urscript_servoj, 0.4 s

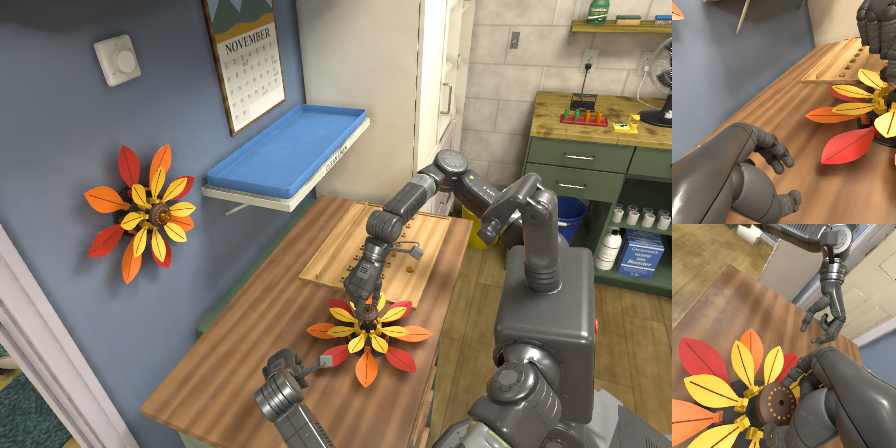R joints 126 27 -100 107 110 -49 0, 446 41 110, 0 -1 -100, 22 98 -1, 30, tips 15 17 124, 14 79 125, 6 45 63, -10 43 56, -22 42 51. L joints 66 63 -39 100 102 -65 -6, 533 249 63, -8 -37 -93, -78 60 -17, 26, tips 15 -26 124, 24 -68 126, 6 -67 125, -10 -40 66, -21 -39 60. Torso joints 146. Base. Camera 145 752 920, 38 -73 -57, -90 -42 -6
servoj([2.1928, 0.4706, -1.7403, 1.8668, 1.9135, -0.8520, 0.0025]) # right
rq_move(175) # right
set_thumb([0.015, 0.017, 0.124]) # right
set_index([0.014, 0.079, 0.125]) # right
set_middle([0.006, 0.045, 0.063]) # right
set_ring([-0.010, 0.043, 0.056]) # right
set_little([-0.022, 0.042, 0.051]) # right
servoj([1.1515, 1.0956, -0.6845, 1.7421, 1.7854, -1.1399, -0.1115]) # left
rq_move(185) # left
set_thumb([0.015, -0.026, 0.124]) # left
set_index([0.024, -0.068, 0.126]) # left
set_middle([0.006, -0.067, 0.125]) # left
set_ring([-0.010, -0.040, 0.066]) # left
set_little([-0.021, -0.039, 0.060]) # left
set_torso([0.146])
set_base([0.000, 0.000, 0.0000])

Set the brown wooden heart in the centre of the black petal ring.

servoj([2.1776, 0.4708, -1.7519, 1.8754, 1.8905, -0.8354, 0.0095]) # right
rq_move(216) # right
set_thumb([0.015, 0.035, 0.120]) # right
set_index([0.016, 0.061, 0.122]) # right
set_middle([0.006, -0.068, 0.125]) # left
set_ring([-0.010, -0.040, 0.067]) # left
set_base([0.000, 0.000, 0.0001])
